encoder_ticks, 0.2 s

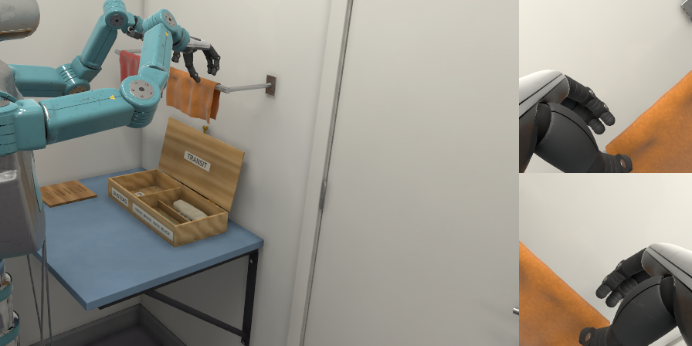R joints 95 -5 -54 64 32 -79 40, 621 76 1353, 36 9 -93, 89 25 37, 37, tips 15 21 124, 21 73 125, 4 73 125. L joints 76 28 -27 102 24 -105 33, 581 261 1354, 37 6 -93, -91 -16 -37, 37, tips 15 -21 125, 21 -73 125, 4 -73 125. Torso joints 425. Base. Camera -52 -1382 1675, 49 80 -36, 87 -49 9
3126,1985,1436,2774,2415,1147,2506,37,15,21,124,21,73,125,4,73,125,2909,2368,1743,3209,2326,852,2425,37,15,-21,125,21,-73,125,4,-73,125,425,0,0,2048

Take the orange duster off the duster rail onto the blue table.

3165,1965,1391,2662,2475,1212,2488,37,15,21,124,21,73,125,4,73,125,2917,2358,1735,3144,2324,887,2407,37,15,-21,125,21,-73,125,4,-73,125,424,0,0,2048
